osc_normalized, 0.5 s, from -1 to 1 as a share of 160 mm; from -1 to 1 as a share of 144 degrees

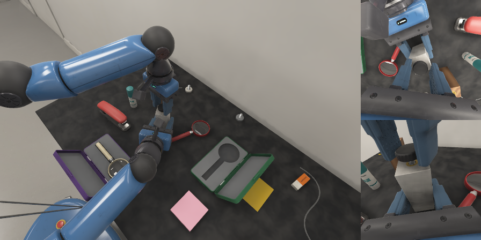R 621 -121 36, 83 44 -34, 47 -88 0, 44. L 617 -122 119, 0 0 -100, 6 100 0, 38. Base. Camera 333 -415 619, 46 35 -82, 64 -77 3

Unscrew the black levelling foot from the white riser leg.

[0.000, 0.000, 0.000, 0.000, 0.000, 0.000, 0.27, 0.000, 0.001, 0.001, -0.001, 0.000, -0.422, 0.18, 0.000, 0.000, 0.000]
